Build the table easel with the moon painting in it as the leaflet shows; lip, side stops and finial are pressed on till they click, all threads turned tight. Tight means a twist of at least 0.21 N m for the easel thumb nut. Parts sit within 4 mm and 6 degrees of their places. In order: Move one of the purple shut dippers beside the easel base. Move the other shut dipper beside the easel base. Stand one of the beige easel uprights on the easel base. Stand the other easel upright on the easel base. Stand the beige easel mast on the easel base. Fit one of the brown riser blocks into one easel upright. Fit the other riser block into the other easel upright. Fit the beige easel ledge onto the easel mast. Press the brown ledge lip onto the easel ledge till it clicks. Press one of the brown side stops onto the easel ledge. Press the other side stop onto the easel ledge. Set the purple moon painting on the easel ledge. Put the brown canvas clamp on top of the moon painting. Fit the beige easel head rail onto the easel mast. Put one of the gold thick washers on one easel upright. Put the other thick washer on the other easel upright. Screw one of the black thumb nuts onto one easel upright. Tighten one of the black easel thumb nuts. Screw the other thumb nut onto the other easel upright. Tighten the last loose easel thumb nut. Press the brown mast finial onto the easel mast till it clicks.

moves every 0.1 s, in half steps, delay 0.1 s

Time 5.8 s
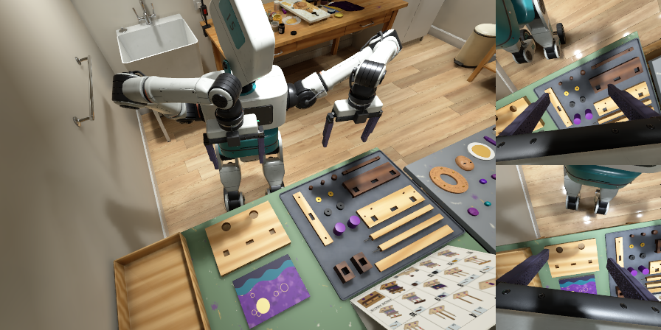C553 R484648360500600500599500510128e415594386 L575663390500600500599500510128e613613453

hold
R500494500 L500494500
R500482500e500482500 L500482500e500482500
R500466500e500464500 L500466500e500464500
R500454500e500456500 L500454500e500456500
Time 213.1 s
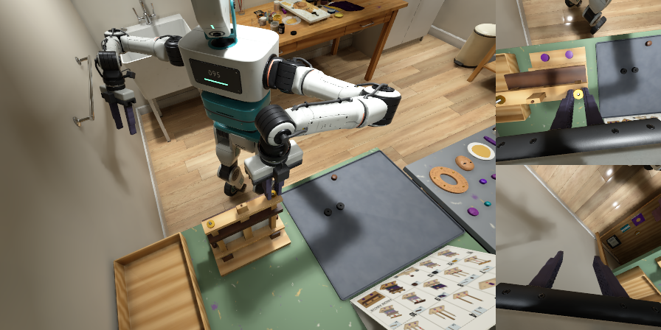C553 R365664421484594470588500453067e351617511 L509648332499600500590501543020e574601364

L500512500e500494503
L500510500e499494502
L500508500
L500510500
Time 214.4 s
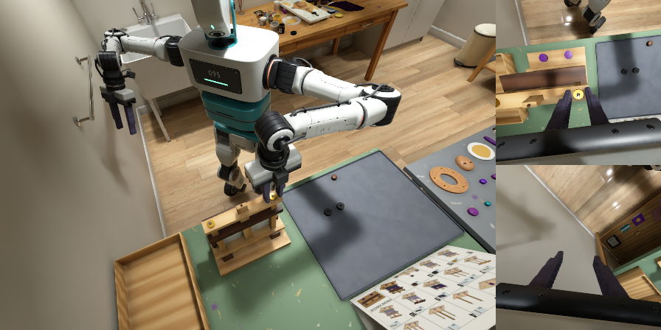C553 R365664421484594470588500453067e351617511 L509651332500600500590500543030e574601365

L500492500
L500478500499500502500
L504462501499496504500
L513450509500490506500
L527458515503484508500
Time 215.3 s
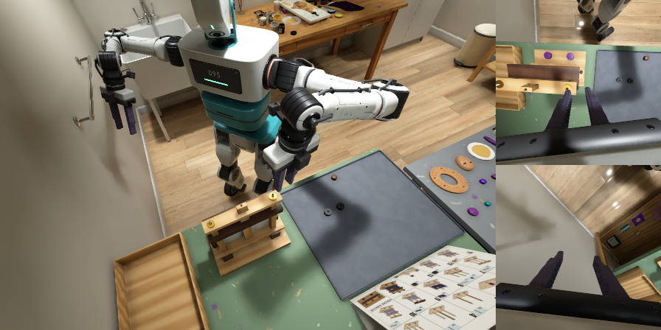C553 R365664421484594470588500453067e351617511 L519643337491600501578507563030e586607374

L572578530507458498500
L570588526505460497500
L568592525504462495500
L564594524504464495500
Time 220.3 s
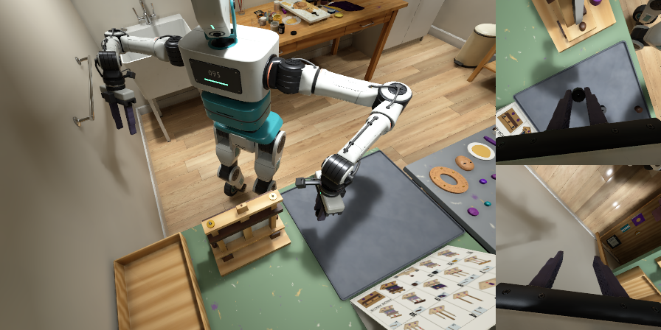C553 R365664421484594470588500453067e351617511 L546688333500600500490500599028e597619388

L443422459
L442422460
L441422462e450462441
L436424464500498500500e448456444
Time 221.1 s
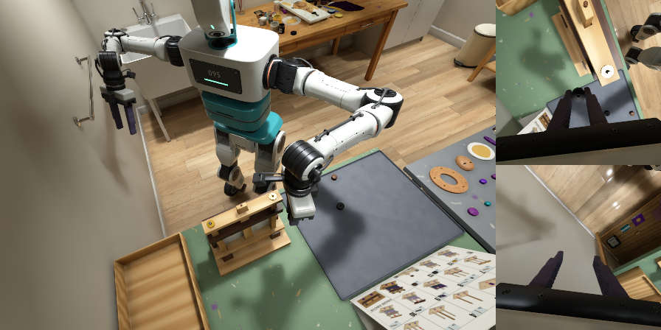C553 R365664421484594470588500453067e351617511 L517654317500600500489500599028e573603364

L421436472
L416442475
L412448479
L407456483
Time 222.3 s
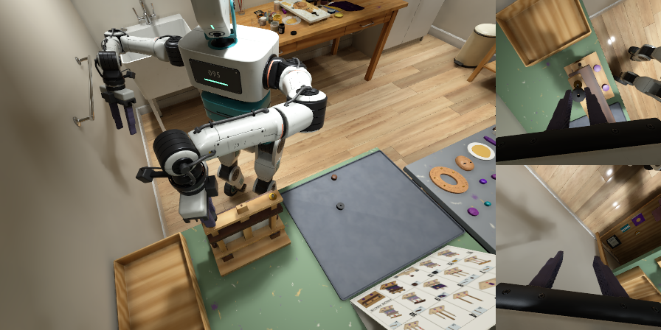C553 R365664421484594470588500453067e351617511 L467643313500600500490500599028e528592353

hold
hold
hold
L498502499
L494504498
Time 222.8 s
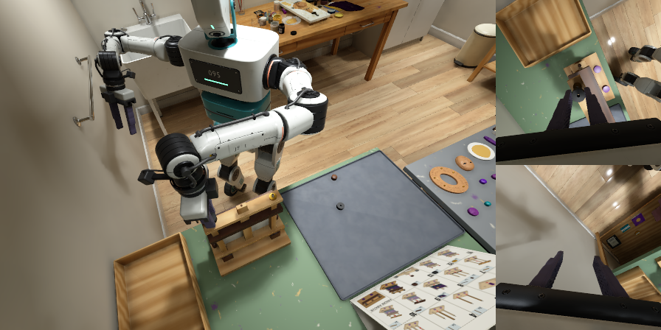C553 R365664421484594470588500453067e351617511 L467644313500600500490500599028e529593353

L491506498
L491506498
L494506498
L498508499
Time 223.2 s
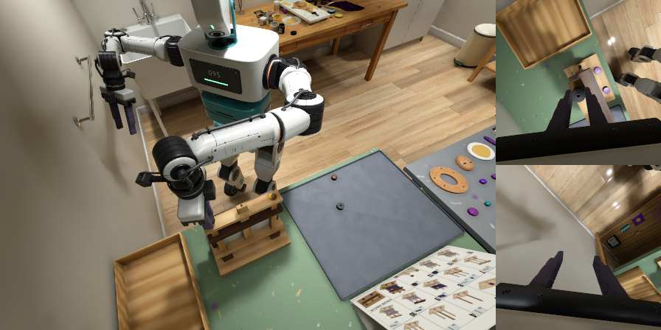C553 R365664421484594470588500453067e351617511 L465645313500600500490500599028e527593353

L500512500
L500512500
L500510500
L500510500
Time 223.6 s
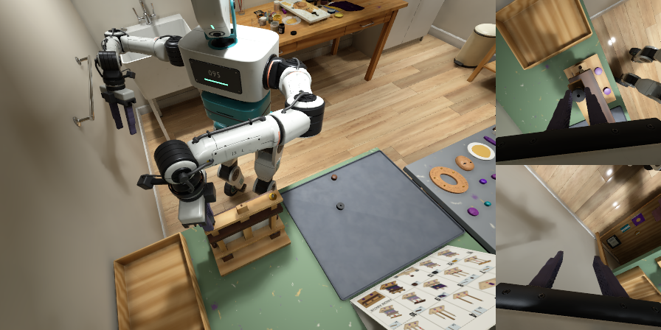C553 R365664421484594470588500453067e351617511 L465648312500600500490500599028e527594352

L500512500
L500510500
hold
hold
L501508498501544498500
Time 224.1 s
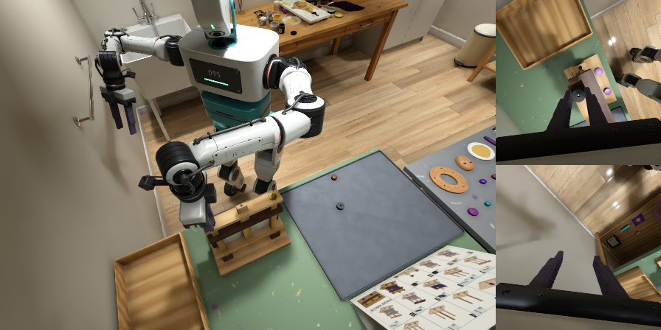C553 R365664421484594470588500453067e351617511 L465649313500600499490501599027e527595352

L500508500501588498500e500504500
L500508500501604498504e500504500
L500508500501606498500e498506499
L501508498501606498500e501510498
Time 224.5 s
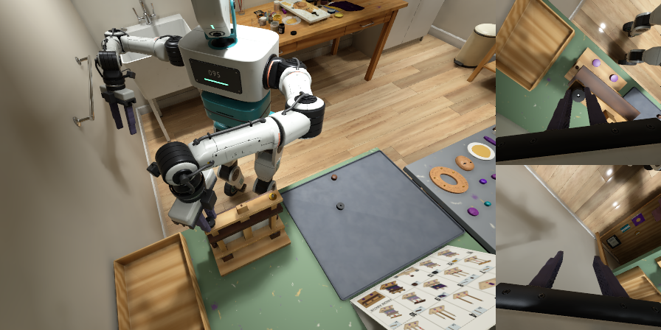C553 R365664421484594470588500453067e351617511 L465649313500600500550500587027e527596352

L501508498501606498500e500510497
L500508500501606498500e497508497
L500508500501606498500e498508499
L500508500501606498500e498508499
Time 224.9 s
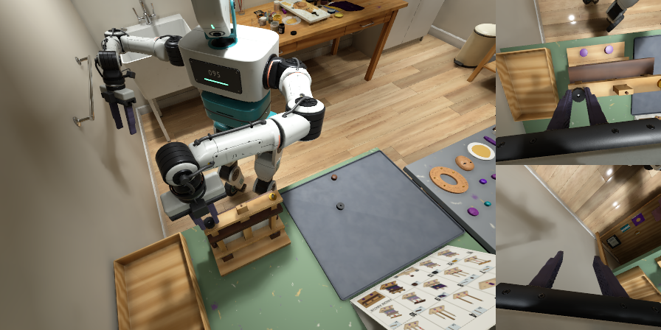C553 R365664421484594470588500453067e351617511 L465649313500600500597500525027e527597352

L501508498501606498500e501510498
L501508498501606498500e501510498
L500508500501606498500e498506499
L500508500501606498500e498506499
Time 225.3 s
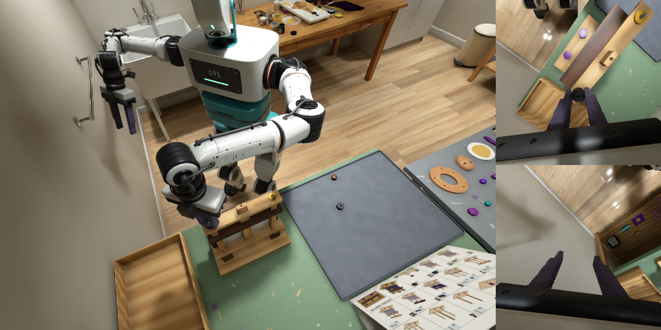C553 R365664421484594470588500453067e351617511 L465649312500600500585500448027e527598351

L500508500501606498500e500506500
L500508500501606498500
L500508500500606497500
L500510500500606500500
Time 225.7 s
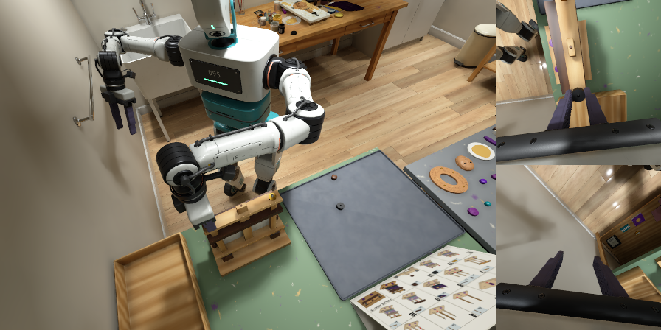C553 R365664421484594470588500453067e351617511 L465649313500600500522500402027e527599351

L500510500500606500500e501504498
L500510500501606498500e500502500
L500510500501606498500e498506499
L501510498500606500500e504508498
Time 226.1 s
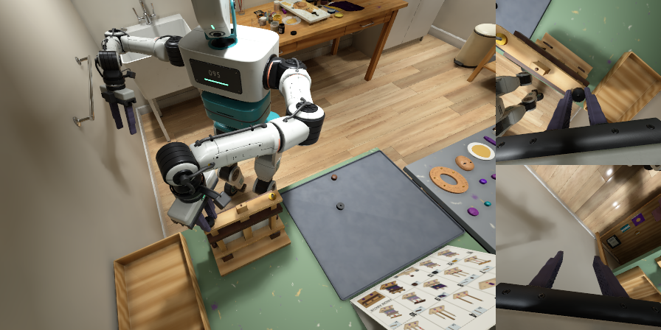C553 R365664421484594470588500453067e351617511 L465649313500600500454500411027e527600351

L501510498500606500500e500506497
L500510500501606498500e498506499
L500510500501606498500e498508499
L500510500500606500500e504508498
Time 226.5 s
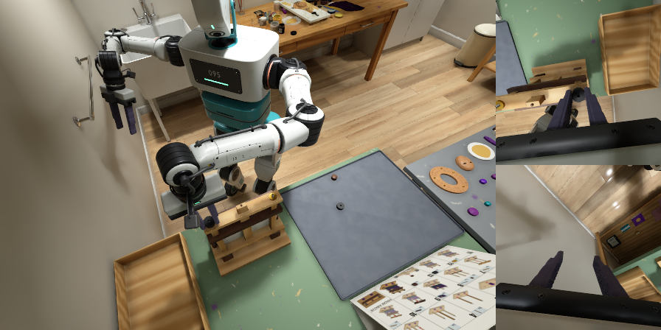C553 R365664421484594470588500453067e351617511 L465649312500600500402500481027e527600351

L500510500500606500500e500504497
L500510500501606498500
L500510500501600498500
L501510498500570500500
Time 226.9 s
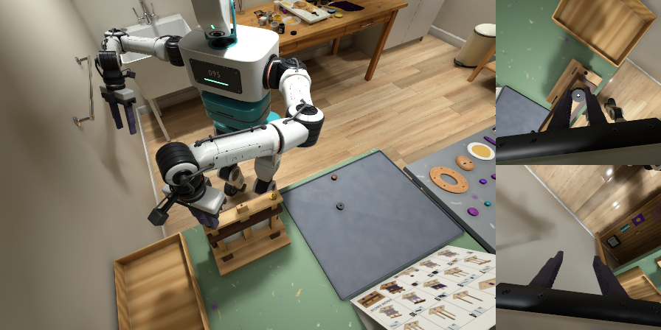C553 R365664421484594470588500453067e351617511 L465649313500600500413500549027e527601351

L501510498500536500510
L500510500501514498509
hold
L500506500500502500500
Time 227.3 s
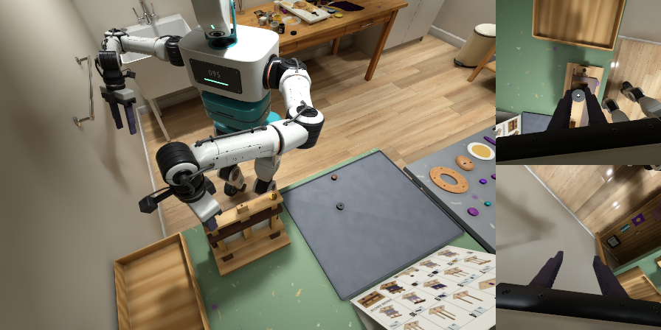C553 R365664421484594470588500453067e351617511 L465649313500600500434501575035e526602350

L500498500500494500500
L500498500500456500500
L500500500500416500500e502494501
L500500500500400500500
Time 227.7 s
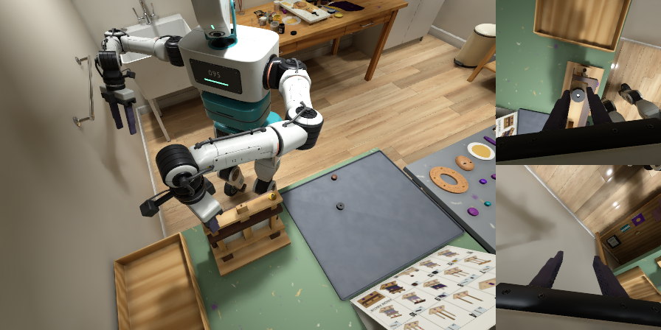C553 R365664421484594470588500453067e351617511 L465650313501600500419500558036e527602350

L500498500499398502500
L500500500499396502500
L500500500500396500500e499490502
L500500500500396500500
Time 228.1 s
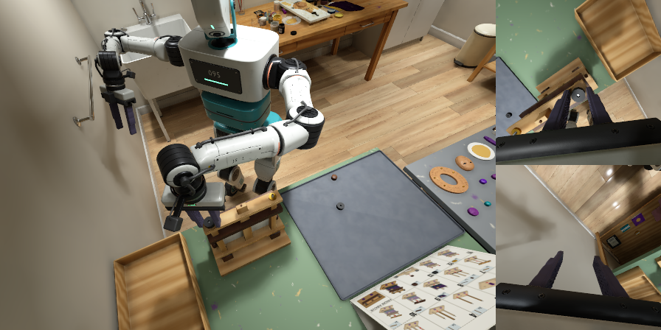C553 R365664421484594470588500453067e351617511 L465650313500600500400500493036e527602350

L500498500500396500500
L500500500500398500500
L500500500500398500500e497492500
L500500500500396500500
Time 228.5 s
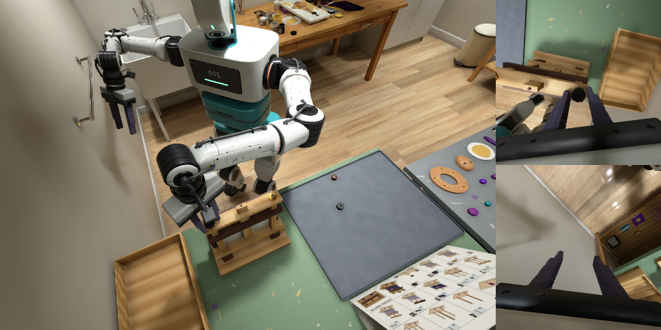C553 R365664421484594470588500453067e351617511 L465650312500600500442500418036e527600351

L500498500500396500500
L500500500500396500500
L500500500500396500500e497494500
L500500500500398500500
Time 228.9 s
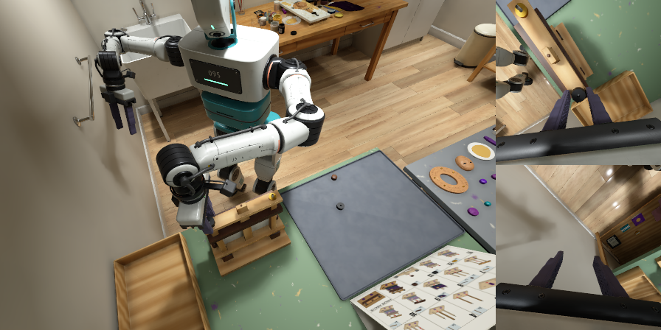C553 R365664421484594470588500453067e351617511 L465650312500600500508500400036e527600351

L500498500500398500500
L500498500500396500500e500492503
L500500500500396500500
L500500500500396500500
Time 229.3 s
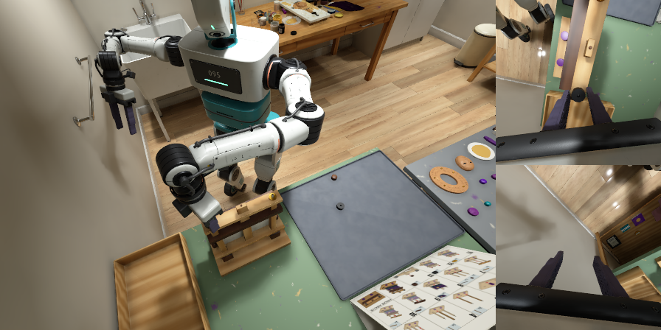C553 R365664421484594470588500453067e351617510 L465649312500600500583500444036e527598351

L500500500500396500500
L500500500500398500500e500488503
L500500500500398500500
L500498500500396500500
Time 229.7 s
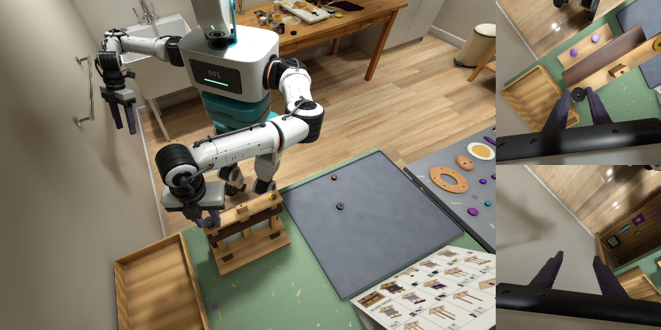C553 R365664421484594470588500453067e351617511 L465649312501600500600499510036e527597352

L500500500500396500500
L500500500499396502500
L500500500499396502500e503488503
L500498500500398500500
